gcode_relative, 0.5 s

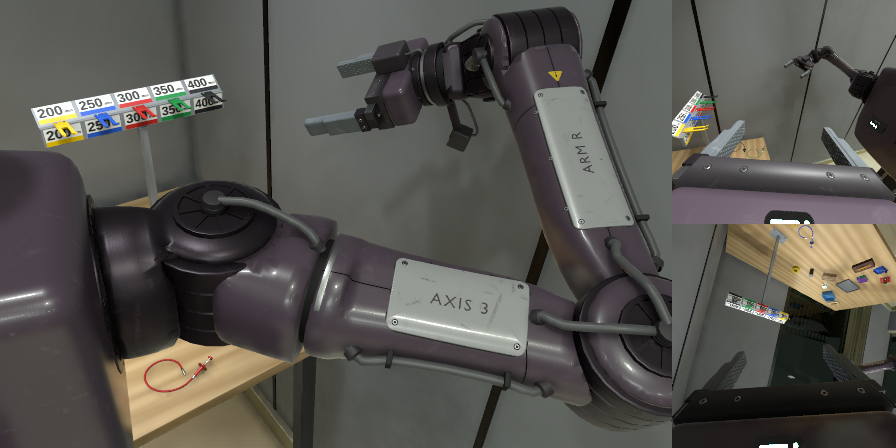R 357 -431 613, 69 62 -38, -72 63 -29, 110. L 459 116 612, -10 -98 -17, -100 10 3, 110. Base. Camera -260 -176 875, 76 -33 -57, -37 -93 5

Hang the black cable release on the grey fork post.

T1 G91 G1 X-0.2 Y1.7 Z0.6
T2 G91 G1 X0.1 Y1.7 Z0.0
M100 (base) 73.0 62.0 0.0
